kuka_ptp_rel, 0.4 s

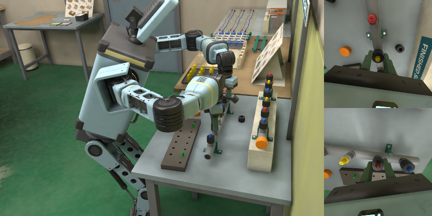R joints 124 59 -98 119 -87 88 -123, 437 -273 106, 0 -1 -100, 5 -100 1, 30. L joints 119 5 -93 77 94 -88 123, 518 -31 106, 0 0 -100, 78 -62 0, 30. Torso joints 418. Base. Camera 295 -1405 855, -6 87 -49, 100 2 -8

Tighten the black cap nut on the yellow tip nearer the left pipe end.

R: PTP_REL {A1 -0.98, A2 -0.07, A3 0.67, A4 0.01, A5 -0.49, A6 0.30, A7 50.24}
R: GRIP(22.3)
L: PTP_REL {A1 -1.05, A2 0.04, A3 0.97, A4 0.12, A5 -1.28, A6 -0.62, A7 -50.16}
L: GRIP(22.3)
SET_torso({t1 1.5})
